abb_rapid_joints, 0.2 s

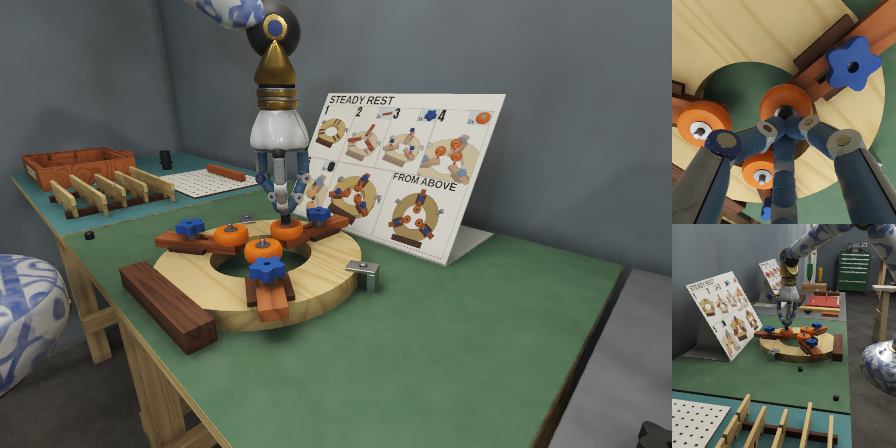R joints -20 34 -42 98 27 58 39, 526 -84 101, 1 1 -100, 33 -94 -1, 0, tips 0 -7 148, 7 4 148, -7 4 148. Torso joints 536. Base. Camera 191 -551 279, 65 67 -35, 71 -70 -1
MoveAbsJ [-19.8,34.4,-41.7,98.2,27.4,57.8,38.7], vmax, fine, tool0;
g_MoveTo 0.0;
Set_thumb [0.0,-6.8,148.0];
Set_index [7.2,4.3,147.8];
Set_middle [-7.5,4.5,147.7];
Set_torso [535.7];
Set_base [0.0,0.0,0.0];

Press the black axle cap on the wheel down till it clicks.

MoveAbsJ [-19.5,35.0,-41.2,98.6,27.9,57.0,38.3], vmax, fine, tool0;
Set_thumb [0.0,-0.8,144.9];
Set_index [0.4,0.4,143.8];
Set_middle [-1.6,0.5,143.7];
Set_base [0.1,0.0,0.0];
